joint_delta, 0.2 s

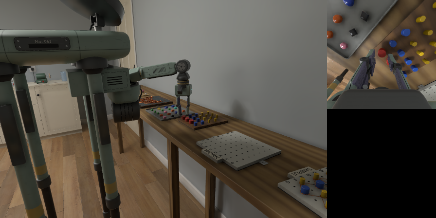R joints -80 102 72 124 69 98 89, 582 98 63, -1 0 -100, 68 -73 -1, 33. Torso joints 582. Base. Camera 6 -788 383, 44 86 -28, 88 -46 -4

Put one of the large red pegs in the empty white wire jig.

R503502504502505498492500 B500500500
